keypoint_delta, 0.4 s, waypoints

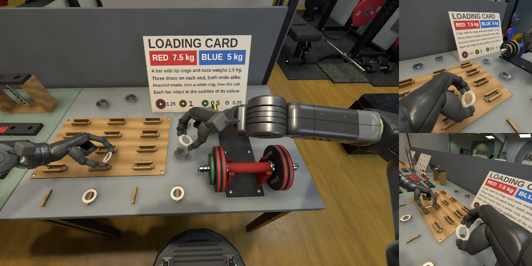R -34 364 266, -50 86 -12, -49 -16 86, 34, tips 15 20 125, 24 69 126, 6 70 125, -10 42 58, -22 41 53. L -299 453 260, 59 80 -5, -14 4 -99, 34, tips 16 -21 124, 24 -70 125, 6 -70 125, -10 -42 58, -22 -41 52. Base. Head -2 47. Camera 1324, 0 79 62, 100 0 0

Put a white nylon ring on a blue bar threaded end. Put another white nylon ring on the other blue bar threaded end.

R617493536436464521476476507t501509499i500496499m500497499r500500500l500500500 L556515546558445518534466488t500493499i499504499m500503499r500501500l500500500 B500500500
